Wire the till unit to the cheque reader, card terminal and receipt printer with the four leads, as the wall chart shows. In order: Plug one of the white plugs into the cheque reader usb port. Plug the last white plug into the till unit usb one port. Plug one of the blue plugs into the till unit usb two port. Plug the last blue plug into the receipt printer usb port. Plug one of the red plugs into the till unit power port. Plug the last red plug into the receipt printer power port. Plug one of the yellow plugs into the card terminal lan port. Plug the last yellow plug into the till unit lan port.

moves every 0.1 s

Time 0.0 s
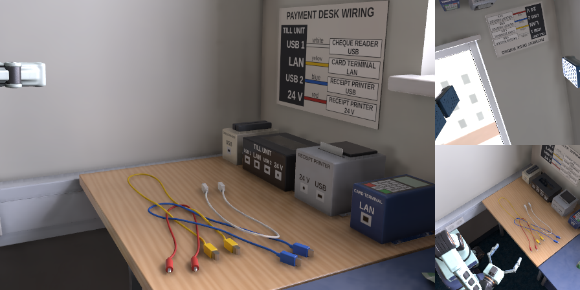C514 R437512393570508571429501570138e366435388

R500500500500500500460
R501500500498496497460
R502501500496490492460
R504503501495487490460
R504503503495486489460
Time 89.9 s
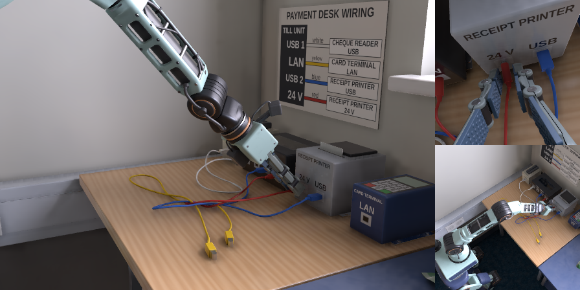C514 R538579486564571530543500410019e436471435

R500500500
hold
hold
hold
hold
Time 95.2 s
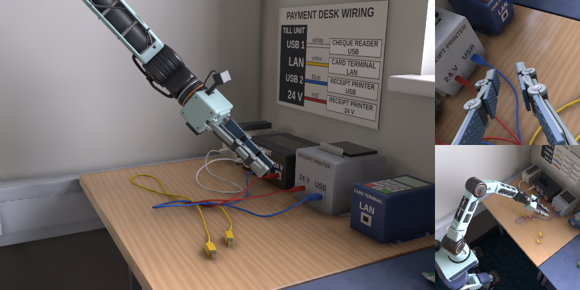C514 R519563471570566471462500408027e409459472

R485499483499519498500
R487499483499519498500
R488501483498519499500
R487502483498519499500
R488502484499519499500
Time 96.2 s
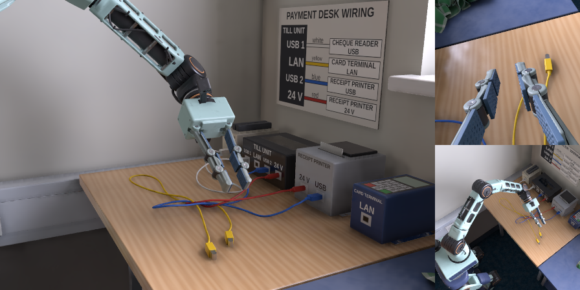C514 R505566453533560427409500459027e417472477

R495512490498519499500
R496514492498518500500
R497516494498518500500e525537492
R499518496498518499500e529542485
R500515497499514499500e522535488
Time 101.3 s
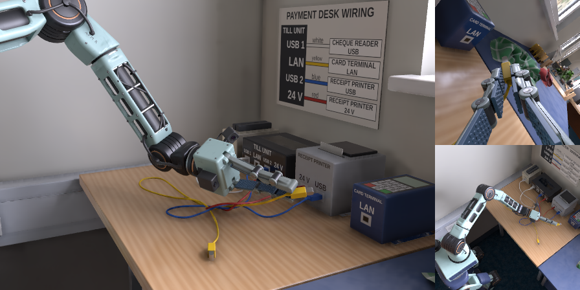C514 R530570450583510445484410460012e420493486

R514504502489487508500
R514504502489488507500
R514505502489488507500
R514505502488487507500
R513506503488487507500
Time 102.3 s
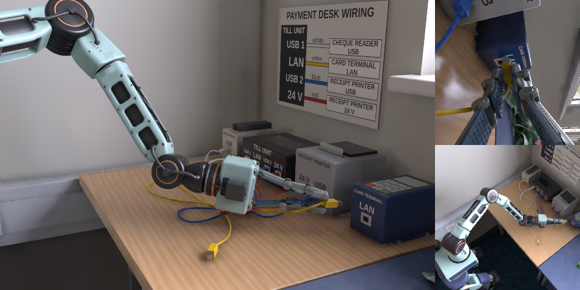C514 R544576453597514483515401503012e424499484

R503502501
hold
hold
R507504491
R514508484
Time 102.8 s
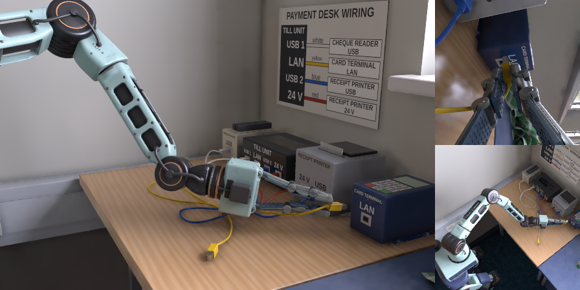C514 R547578451597515483516401504012e426500483

R516509483
R513507488
R510505493
R508503496
R507501499
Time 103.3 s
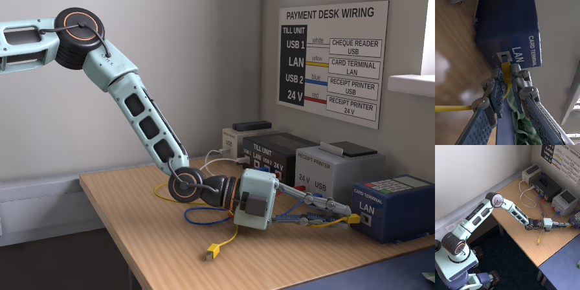C514 R553581446597515483515401504012e431505478

R507501500
R507501500
R506500501
R507500501
R509500501
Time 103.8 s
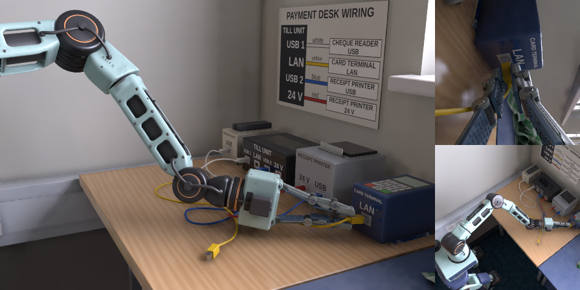C514 R555581446597515483516401503012e431506477

hold
hold
hold
R505498502
R504497502
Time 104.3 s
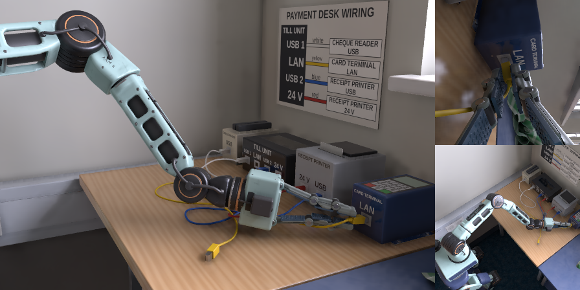C514 R555581446597515483516401504012e431506477

R504499502500499499500
R505502502
R506504502500498499500
R507506503
hold
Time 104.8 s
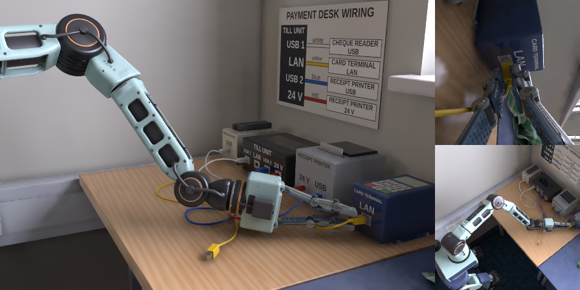C514 R556581446598513484514401504012e432508477

hold
R505505502500499502500
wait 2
R505505503
R507508505499498504500
R509511507499497505500
R510512508500498505500
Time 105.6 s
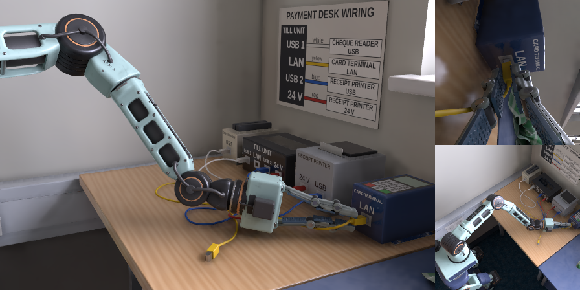C514 R556582446598514485515401504013e432508476

R510512508501500505500
R510512507500499505500
R510513506498497504500
R511514507499497504500
R511515507501499505500
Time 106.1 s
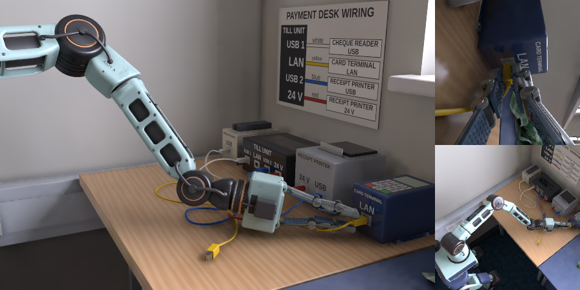C514 R557582447598515485516401503014e433509476

R510515507500499505500
R509516506498497505500
R509515506499498505500
R509515507500500506500
R510514507499499505500
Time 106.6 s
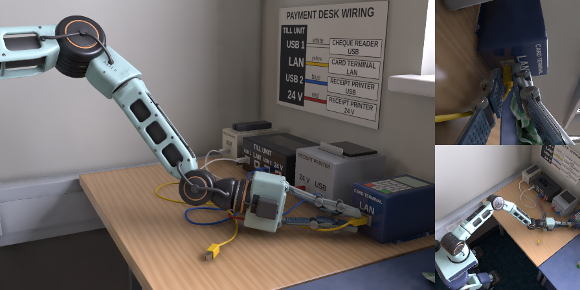C514 R558582448597516484517401502014e433509476

R509513505498496503500
R507511505499497503500
R508509506
R509509506500500504500
hold
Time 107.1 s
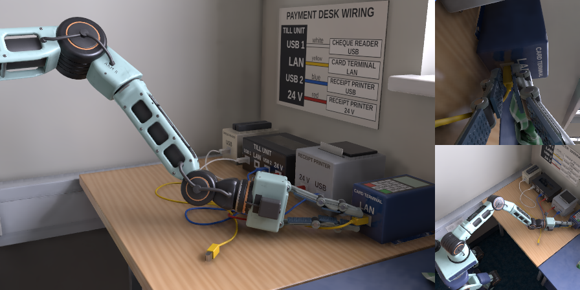C514 R559582448598515485516401503014e433510476

hold
R504504503500500502500
R500500501500501500513
R499499500
hold
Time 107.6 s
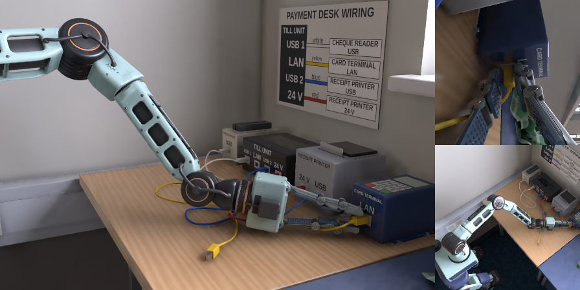C514 R559583448598514483515401503020e432510477

hold
R498499500500502500500
R492495502500508500500
R485490505501515499500
R481489506502519499500
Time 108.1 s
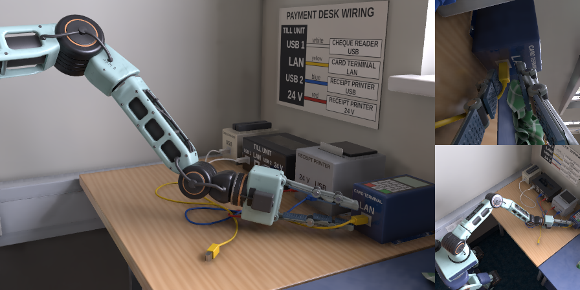C514 R556580448596514476515401502027e429508481

R480490504502520499500
R480492502502520499500
R480492501502520499500
R479493499503520499500
R479493498504520498500
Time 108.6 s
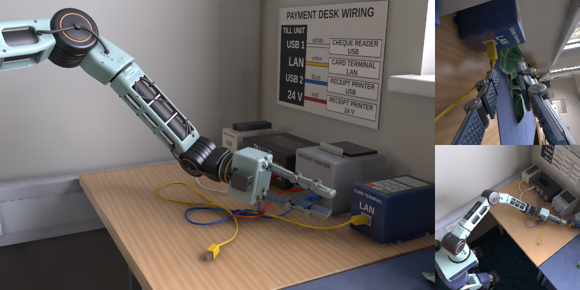C514 R544575450580515441512401491027e426505484

R480493497504519498500
R480494496504519498500
R479494496505519497500
R480495495506519497500
R481495495506518496500
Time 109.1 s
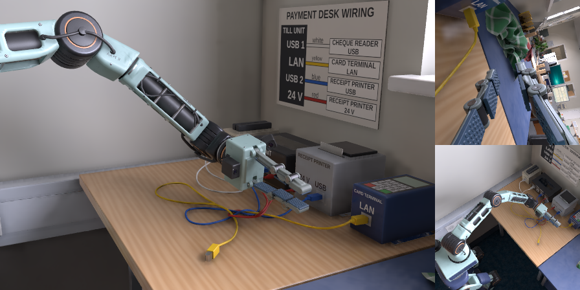C514 R533572448555519419502402478027e429506481

R481495494506518495500
R481495494507518495500
R482495494507517494500
R483496493507517493500
R483497494507517493500
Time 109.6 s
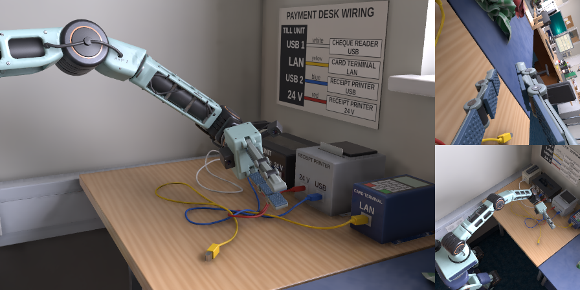C514 R523569445529527408484407468027e433510476

R484497493507516492500
R484496494507516491500
R485496494506516490500
R485498494506515490500
R486499493506514489500
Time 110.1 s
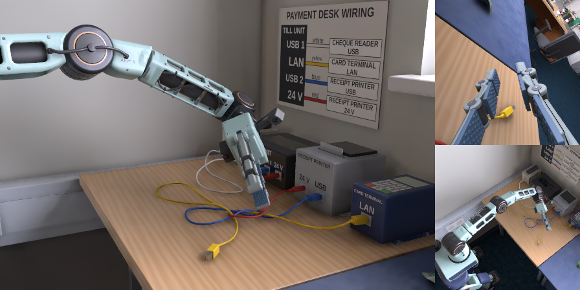C514 R515568442507536407458416464027e436511471

R486498494506514489500
R487499495505515488500
R488500495505514488500
R488501495505514487500e500489497
R488500495504514487500
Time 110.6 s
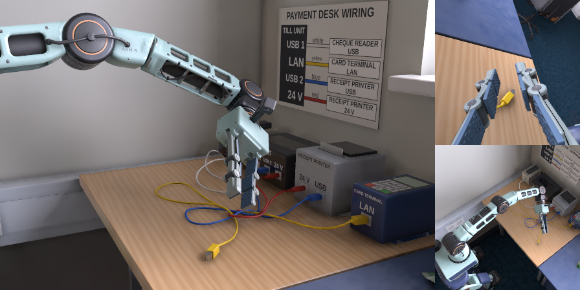C514 R508567439492546412432433471027e437506468

R489502496503513487500
R490502495503513486500
R491503496502513486500
R492503497502513486500e502489492
R493505497501512486500e502489491
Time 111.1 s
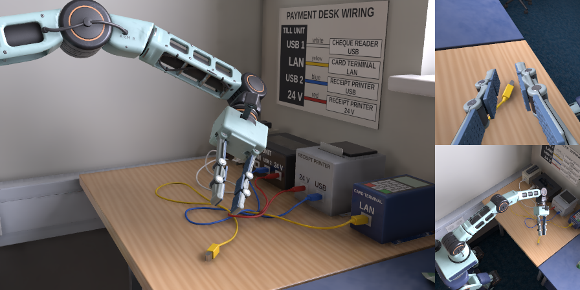C514 R503568437485552416413452486027e437500466

R493505496500512485500e501490493
R494507498500512486500e500493494
R495507498499512486500e501496495
R496508498498512485500e502499496
R496509499498512485500e503500495
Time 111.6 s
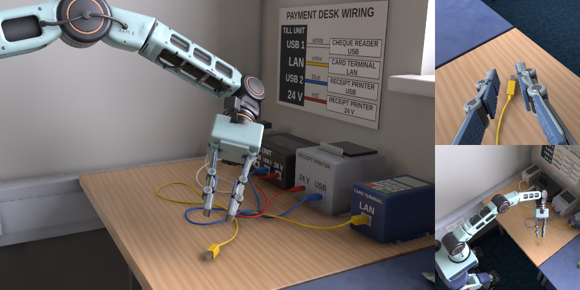C514 R499572435481557420402481510027e438496463

R498510499497512486500e502505496
R499510499497511487500
R499507500498506492500
R499502501499502497500
hold
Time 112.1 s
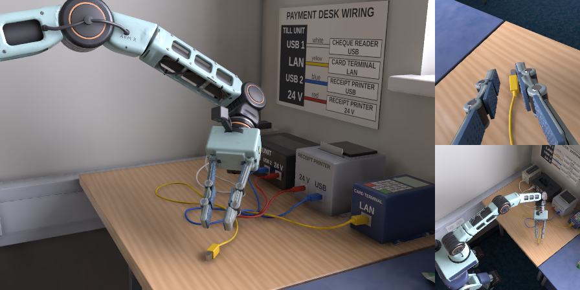C514 R498576435480558421403500525027e439498462

hold
R499509498500500500503
R498518497
R498521498
R500519500
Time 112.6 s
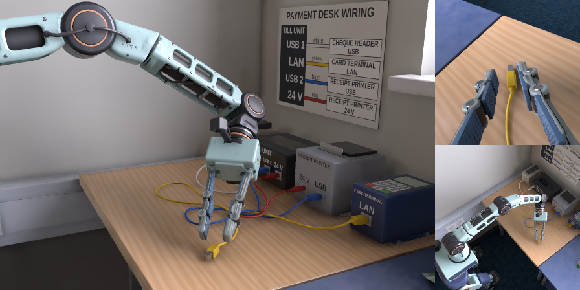C514 R498582434479557421403500525030e440502462

R500515500e504511496
R500510500e504506493
R500505500e503504497
hold
hold
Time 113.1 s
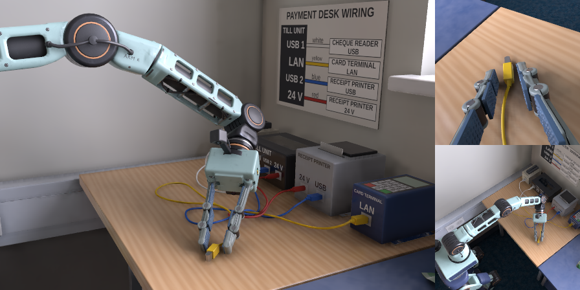C514 R498586434479557420403500525030e441506461

R500501500501500500490
R500501500501500500490
R500501500501500501472
hold
R499501500500500500500
